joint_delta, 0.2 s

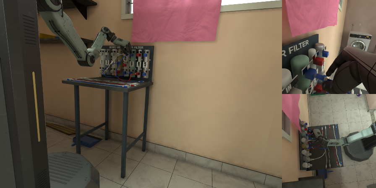R joints 2 44 95 -51 -101 78, 758 -194 970, 51 -24 -82, -17 -97 18, 6, tips 19 38 149, 21 74 151, 8 52 88, -13 48 79. Torso joints 449. Base. Camera -565 -648 887, 95 23 -20, 24 -97 5

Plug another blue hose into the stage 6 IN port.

R499498501499499501494t501506500i501494500m500500501r500500501 B500500500
